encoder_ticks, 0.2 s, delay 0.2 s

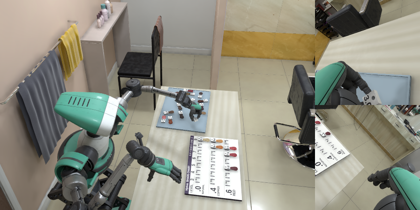R joints 123 55 -62 100 -86 97 -155, 502 -206 1171, 1 1 -100, 92 38 1, 96, tips 15 -12 123, 21 106 124, 4 106 125, -13 107 122, -28 104 102. L joints 83 91 -64 107 60 -78 62, 508 513 911, -1 0 -100, -72 -70 1, 11, tips 16 -28 124, 15 -64 125, 7 -45 62, -10 -43 56, -22 -42 51. Torso joints 161. Base. Camera 735 -1010 2191, -24 76 -61, 96 28 -2
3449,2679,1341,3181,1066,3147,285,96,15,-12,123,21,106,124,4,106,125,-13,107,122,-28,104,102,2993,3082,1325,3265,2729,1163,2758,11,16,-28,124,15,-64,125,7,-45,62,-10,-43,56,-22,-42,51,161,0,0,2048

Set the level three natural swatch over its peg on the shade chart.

3449,2679,1341,3180,1066,3147,285,96,15,-12,123,21,106,124,4,106,125,-13,107,122,-28,104,102,2985,3065,1338,3310,2781,1228,2628,0,17,-41,121,17,-53,122,7,-45,62,-10,-43,56,-21,-41,51,161,0,0,2048
